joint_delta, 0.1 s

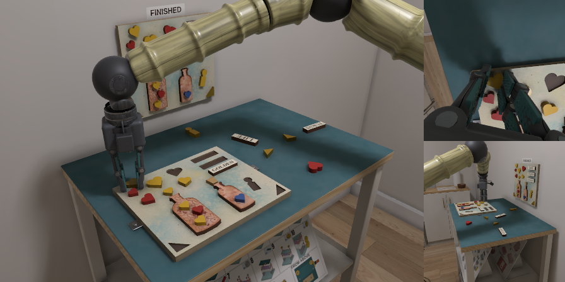R joints 115 -3 63 76 -57 -72 -83, 752 253 34, 0 0 -100, -50 -87 0, 24. Torso joints 462. Base. Camera 157 582 477, 63 -62 -47, -71 -70 -2

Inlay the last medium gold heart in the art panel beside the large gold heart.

R499500500500500501500510 B500500500
